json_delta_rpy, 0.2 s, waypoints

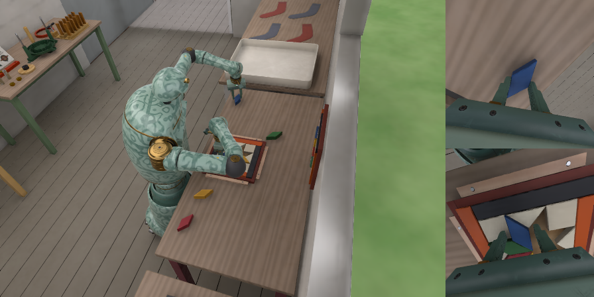R 346 -28 41, 3 -1 -100, 31 95 0, 56. L 437 458 32, 0 0 -100, -100 -8 0, 37. Base. Camera 442 -1083 1242, -6 67 -74, 100 -1 -9

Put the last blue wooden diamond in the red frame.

{"right": {"position": {"x": 0.5, "y": 0.2, "z": 10.5}, "rotation": {"roll": 0.0, "pitch": -0.1, "yaw": 0.0}}, "left": {"position": {"x": 0.5, "y": 0.2, "z": 10.4}, "grip": 0.28}}
